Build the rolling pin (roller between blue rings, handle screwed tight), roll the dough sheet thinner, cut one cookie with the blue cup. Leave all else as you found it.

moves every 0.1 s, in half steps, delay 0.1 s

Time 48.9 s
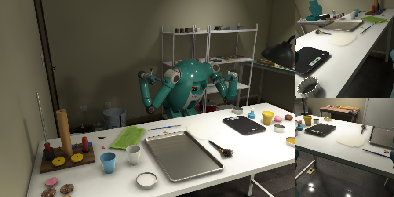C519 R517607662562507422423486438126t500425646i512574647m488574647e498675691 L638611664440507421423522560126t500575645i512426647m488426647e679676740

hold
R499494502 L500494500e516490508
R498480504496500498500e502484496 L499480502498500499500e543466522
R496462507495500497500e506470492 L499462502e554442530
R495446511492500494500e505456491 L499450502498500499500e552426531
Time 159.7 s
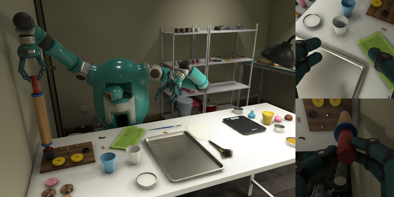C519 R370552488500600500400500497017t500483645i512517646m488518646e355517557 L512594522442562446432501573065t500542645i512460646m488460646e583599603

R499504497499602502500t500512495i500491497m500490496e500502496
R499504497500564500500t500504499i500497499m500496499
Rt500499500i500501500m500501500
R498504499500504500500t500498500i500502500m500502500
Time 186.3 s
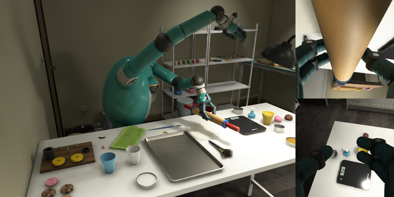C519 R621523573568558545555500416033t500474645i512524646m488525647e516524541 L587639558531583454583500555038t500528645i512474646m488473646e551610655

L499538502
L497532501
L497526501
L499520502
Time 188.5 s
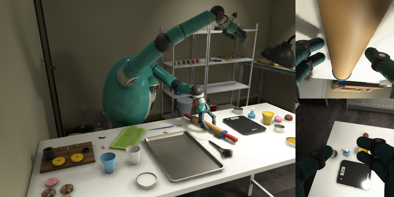C519 R621524572568558544555499417035t500473646i512526646m488526647e516524541 L587649558531583453583500555056t500537645i512464646m488464646e550614656

R492528485490492502500t500493500 L497438505
R491534482487490500500 L495440509501502498500
R490540479484488501500i500501500 L493450514504510493500
R489546477483488503500t500499500 L488464519505518487500t500497500i500503500m500503500
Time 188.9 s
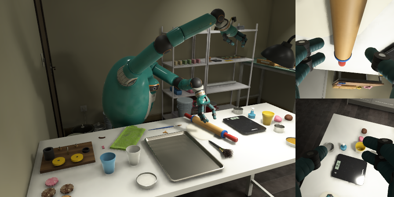C519 R619532568565563543561491421049t500467646i512533647m488532647e515526537 L586637560531583453585498552056t500537645i512464646m488464646e553609658

R489548477481488502500 L484472523506524483500t500494499i500504500m500504500
R490550475481486502500 L481476528507530481500t500497500i500503500m500503500
R490548475481486502500e492510485 L481476533507532481500t500493499i500506500m500506500
R489550477481486502500e489506486 L480480535508530479500t500501500i500501500m500500501
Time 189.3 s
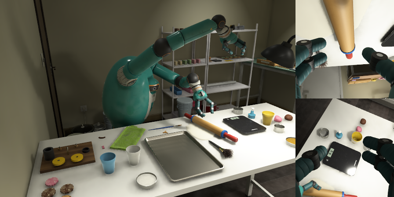C519 R617544562559570539570480431049t500466645i512533647m488533647e514529533 L581630568533580450593481530046t500532645i512468646m488469646e557609666

R488548476481486502500 L479480532506530479500m500499500
R488550476481488502500 L479480532508532479500t500503501i500498500m500498500
R489550474481488502500 L480484530508532479500
R489550474481486502500 L481484528507530481500
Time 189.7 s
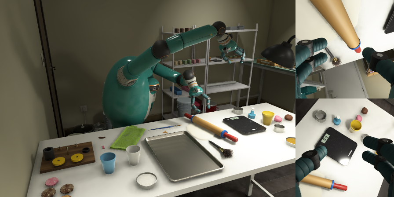C519 R614555557555576535576472442049t500466645i512533647m488533647e512532529 L577626574533578446593464506050t500534646i512467646m488467646e561608674

R489550477481486502500 L481486528507530481500
R489548477481486502500 L483486529508530479500
R488550476481486502500 L484488528508532479500
R489550474481488502500 L485488526505532480500
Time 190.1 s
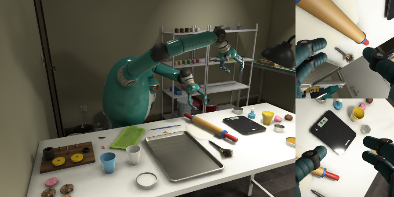C519 R612567551551581529582465455049t500466645i512533647m488533647e511535525 L573624581532576443585450482050t500534646i512467646m488467646e564606682

R490550475481488502500e494506490 L485490526505530480500
R489550477481486502500e493504492 L485492526508530479500
R489548478481486502500 L486494524508530479500
R488548476481488502500 L486492522508532479500
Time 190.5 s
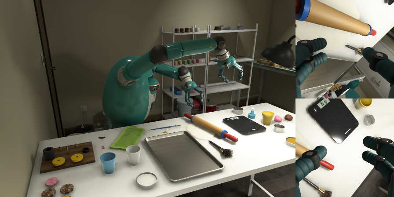C519 R609576546548585523586460467049t500466645i512533647m488533647e509537523 L570622586531574440572441463050t500534646i512467646m488467646e565603690

R489554474481488502500 L486498522508532479500
R490550475481486502500 L487496520506530479500
R489548477481486502500 L488498519505530480500
R489548478481486502500 L488500519507532481500
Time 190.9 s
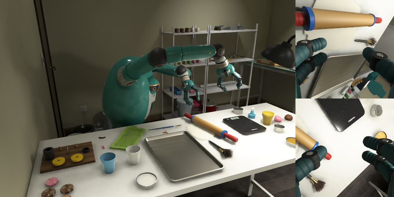C519 R607588541545588515589458482049t500466645i512533647m488533647e508540520 L567621590527573437550433445050t500534646i512467646m488467646e567600697

R490544479481486502500 L488502519508532479500
R492542480481488502500e497504496 L489502517508530479500
R494546481482488500500e497504496 L492504516508530479500
R496548482481488497500e502506496 L492506516508530479500
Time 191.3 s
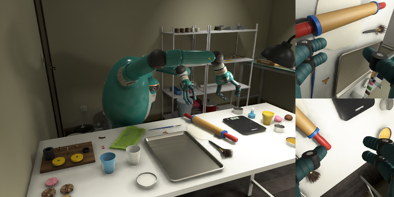C519 R605598536543590506590457497049t500466645i512533647m488533647e507541519 L564622594524573436525431432050t500534646i512467646m488467646e567596702

R498548486481488497500 L491506513506530479500
R501548489480488499500 L492508512505532480500
R505544491480486499500 L492510512507532481500
R505544491481486497500 L494510512508530479500
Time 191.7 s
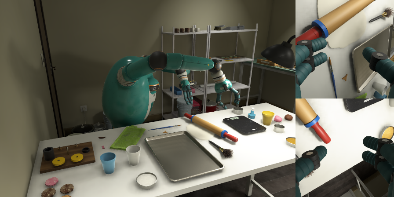C519 R606609533545589496589456515049t500466645i512533647m488533647e508544519 L562624597519573434493434425050t500534646i512467646m488467646e567594707

R503544490481488497500 L495510511508530479500
R503544490481488497500 L495514509508532479500
R505544491481488497500 L495516509506532479500
R505544489480488499500e514508507 L495516509506530479500
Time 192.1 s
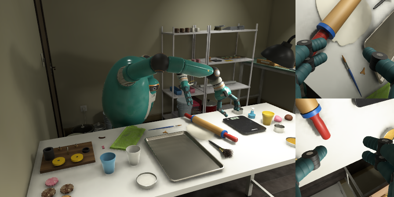C519 R606619530547587488586458529049t500466645i512533647m488533647e510546519 L561627599515574434465442427050t500534646i512467646m488467646e567591710

R503544490480488499500e514508507 L496516507508530479500
R503542490481488497500e512508506 L497518505508530479500
R503542490481488497500 L498520504506530479500
R504540493483488498500 L498522504507532481500
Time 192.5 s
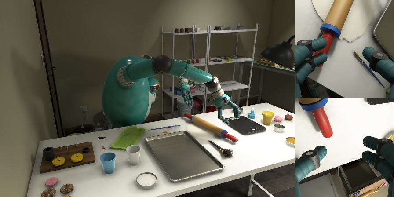C519 R607629528550584479582462543049t500466645i512533647m488533647e514548521 L560631600511575435440453435050t500534646i512467646m488467646e567589712

R502536492485490499500 L498520504507530481500
R502530492487492498500 L499518502507528481500
R503522495490494497500 L499516502505522485500
R502518496492494498500 L499512502504516488500
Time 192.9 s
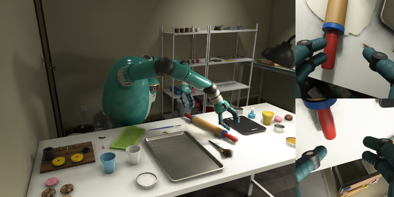C519 R608634527552582475579465550049t500466645i512533647m488533647e516551521 L560635601509577437425463445050t500534646i512467646m488467646e568587711

hold
L500502500501502498500
hold
hold
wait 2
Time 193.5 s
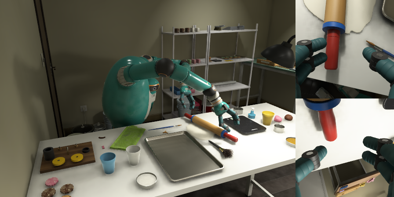C519 R608635526553581475578465552049t500466645i512533647m488533647e516552521 L560636601509577437422466448050t500534646i512467646m488467646e568587711

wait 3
R498512499500502500500t500502500i500498500m500498500 L502510501500502500500t500497499i500502500m500502500
R497524496t500511498i500492499m500491498 L504522502500504500500t500488498i500508499m500508499
R496530494499502502500t500503500i500498500m500497500 L504530500t500497500i500502500m500502500
R496530494499504502500t500512497i500490498m500490498 L504530500497504501500t500488497i500510498m500510498e498512504
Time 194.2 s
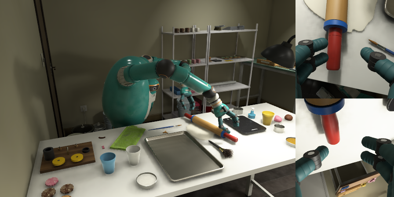C519 R607640525552581474579466551039t500472645i512529646m488528646e517554521 L560641601507577437421466450039t500528645i512472646m488471646e567589712

R497528496t500498501i500500501m500502501 L504528502t500503501i500499501m500500501
R498526499e508506506 L504522502
R498520499m500504501e506506505 L500520500
R500520500i500502500 L500520500m500498500
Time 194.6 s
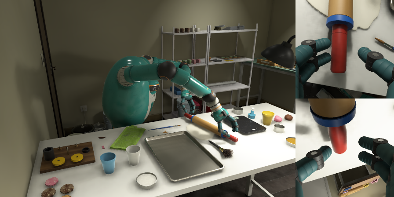C519 R607645525551581473580466550039t500471645i512528647m488528647e519556522 L561645601506577436420465451040t500529645i512472647m488472647e567592712

R500522500 L500520500
R500520500t500499500 L500520500
R500518500 L500518500
R500518500 L500516500
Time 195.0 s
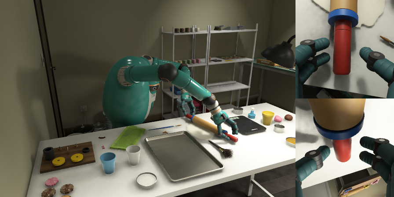C519 R607650525551582473580466550041t500470646i512529647m488529647e520559522 L561649601506577436420465451041t500530646i512471647m488471647e566595712

R500510500 L500510500
hold
hold
Rt500504500i500496500m500495500 Lt500496500i500505500m500504500
Rt500512500i500488500m500488500 Lt500488500i500513500m500512500
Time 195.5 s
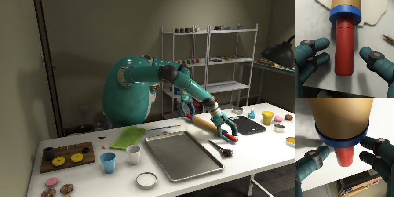C519 R607651525551582473580466550041t500470646i512529647m488529647e520560522 L561651601506577436420465451041t500530646i512471647m488471647e566596712

Rt500512500m500488500 Lt500488500
Ri500492500m500493500 Lt500492500i500504500m500508500
Rt500507497i500495498m500495498 Lt500493498i500506498m500505499
Rt500516493i500489496m500487495 Lt500483493i500513495m500513495
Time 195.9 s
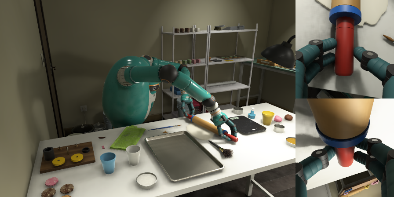C519 R607651525551582473580466550023t500479646i512520647m488520647e520560522 L561651601506577436420465451023t500520646i512481647m488480647e566596712

Rt500525487i500481492m500479491 Lt500474487i500521491m500520491
R500500500t500526487i500481492m500479491 Lt500475487m500521491
Rt500527487i500480492m500478491 Lt500474487i500521492m500523491
Rt500526487i500480492 Lt500474487i500521492
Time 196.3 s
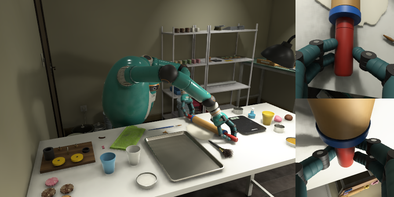C519 R607651525551581473580466550019t500481645i512518646m488518646e520560522 L561651601506576436420465451019t500518645i512483646m488481647e566596712

hold
Rm500478491 Lt500480491i500516494m500518493
Lt500493497i500506498m500506498
Lt500501500i500499500m500499500
Lt500502500i500498500m500498500
Lt500503500i500497500m500497500
Lt500504500i500496500m500496500
Lt500505500i500495500m500496500
Lm500498500
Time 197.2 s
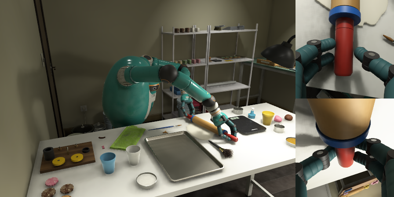C519 R607651525551581473580466550019t500482645i512518646m488518646e520560522 L561651601506577436420465451031t500524645i512477646m488475647e566595712

Li500497500
hold
hold
L500504500
L500506500t500497501i500504500m500505500
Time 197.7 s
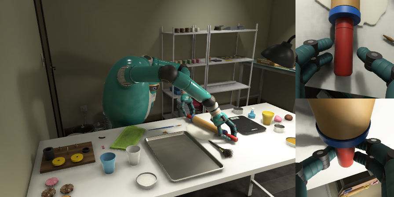C519 R607651525551581473580466550019t500482645i512518646m488518646e520560522 L561651601506577436420465451033t500526645i512475647m488475647e566596712

Lt500490501i500510500m500506500
Li500510500
Lt500494500i500505500m500506500
Li500501499m500501499
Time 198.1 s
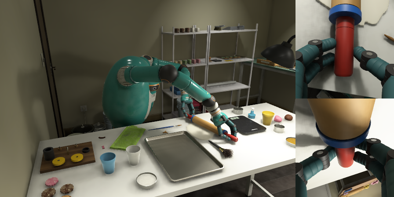C519 R607651525551581473580466550019t500482645i512518646m488518646e520560522 L561651601506577436420465451022t500520647i512480647m488480647e566596712

Lt500488495i500509497m500508497
Lt500479490i500516494m500514494
Lt500476489i500519493m500518494
Lt500477489i500520492m500518493
Lt500476489i500521492m500519493
Lt500476488
L500500500503502499500
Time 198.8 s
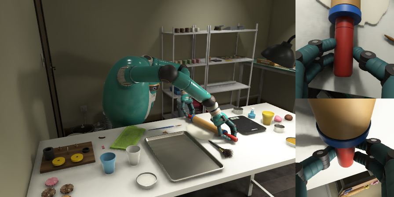C519 R607651525551582473580466550019t500482644i512518646m488518646e520560522 L561651601506577436420465451019t500518645i512481647m488481646e566596712

R502500501495502509500 L498500499506502492500
R502498501489502517500 L498500499511500483500
R504498502487500520500 L497500501513500480500
R504500502487500520500 L498498499513500480500
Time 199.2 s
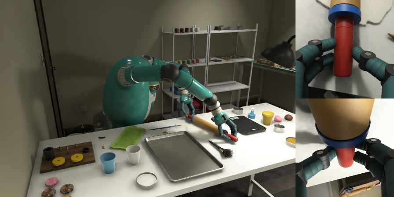C519 R607651525543584468583478551019t500481645i512518646m488518646e524560527 L561651601514580441417477449019t500517645i512480647m488481647e567595708

R504498502487500520500 L496498498514500478500i500522491m500520492
R502498501486500522500 L496498498514500478500
R504498502486500522500 L496500498514502478500
R504500502485500521500 L496500498514502478500
